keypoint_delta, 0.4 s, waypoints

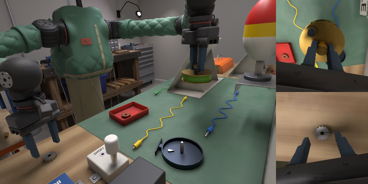R -287 277 366, 1 100 0, -40 0 -91, 55. L 190 115 517, 0 100 0, 41 0 -91, 23. Base. Camera 1174, -3 34 94, 100 8 0

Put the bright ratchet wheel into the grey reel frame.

R499532500500499499500500499 L501500500490500520508500478 B500500500
